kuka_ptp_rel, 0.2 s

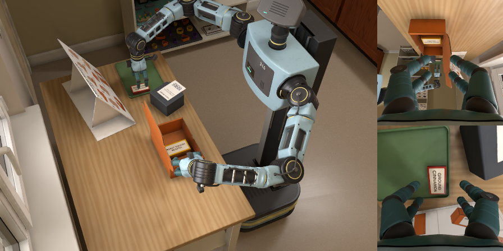R joints 93 64 -105 87 92 -77 -63, 503 -380 87, 0 0 -100, 7 100 0, 72, tips 18 -44 131, 19 44 131, -19 44 131, -19 -44 131. L joints 59 50 -37 78 107 -96 -155, 533 232 238, 0 -71 -70, 100 0 0, 35, tips 19 26 131, 19 -26 131, -19 -26 131, -19 26 131. Torso joints 665. Base. Camera 868 1011 1477, -26 -58 -77, -92 39 1

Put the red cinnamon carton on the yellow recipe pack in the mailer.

R: PTP_REL {A1 -0.49, A2 0.12, A3 0.15, A4 -0.13, A5 -0.17, A6 0.32, A7 -0.20}
R: GRIP(72.7)
L: PTP_REL {A1 -0.03, A2 0.04, A3 0.02, A4 0.08, A5 0.02, A6 0.02, A7 0.03}
